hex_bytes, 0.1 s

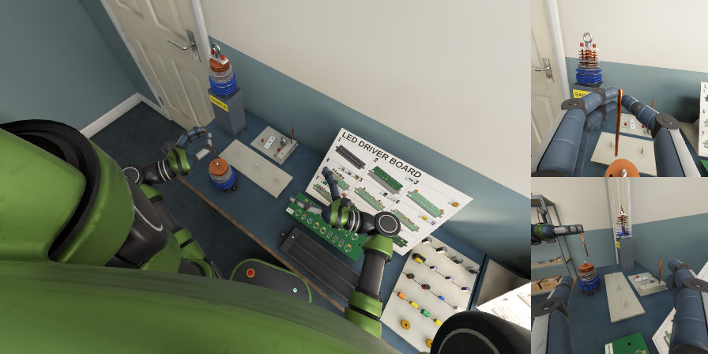R 140 627 296, -62 0 78, 78 0 62, 126, tips 0 -75 146, 12 74 147, -12 74 147. L -191 553 439, 50 0 86, 86 0 -50, 2, tips 0 10 145, 12 -9 146, -12 -8 147. Camera 848, 0 89 46, 100 0 0

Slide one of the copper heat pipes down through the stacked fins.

80080080080080080000080080080080080080080080080079E7F47BB7E2804825FFF800800800800800800800800800
